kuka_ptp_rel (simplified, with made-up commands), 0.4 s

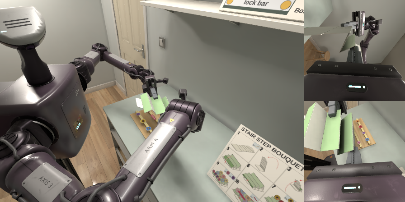R joints 98 37 -90 93 -52 38 64, 501 30 316, -14 75 -64, 99 17 -2, 0. L joints 94 88 -111 124 5 45 -18, 432 126 355, 17 -99 1, -9 -1 100, 1. Torso joints 783. Base. Camera 416 -489 787, 0 81 -59, 100 -3 -4

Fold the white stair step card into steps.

R: PTP_REL {A1 0.44, A2 0.27, A3 0.47, A4 0.33, A5 -0.47, A6 0.27, A7 0.37}
R: GRIP(0.3)
L: PTP_REL {A1 1.21, A2 -1.52, A3 -2.49, A4 -1.80, A5 1.00, A6 0.39, A7 -13.98}
L: GRIP(0.0)
SET_torso({t1 3.0})
